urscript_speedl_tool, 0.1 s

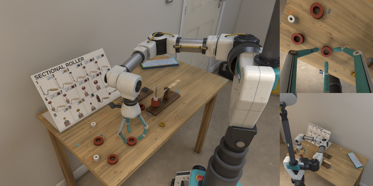R -33 732 656, 0 100 0, 68 0 74, 61, tips 0 -37 199, 32 18 199, -32 18 199. Base. Camera 1555, 0 59 80, 100 -1 0

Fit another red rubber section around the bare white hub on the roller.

speedl(in_tool([-0.001, -0.001, 0.070, 0.00, 0.00, 0.00]), a=5)
rq_move(165)
set_thumb([0.000, 0.000, 0.000])
set_index([0.000, 0.000, 0.000])
set_middle([0.000, 0.000, 0.000])
set_base([0.000, 0.000, 0.00])
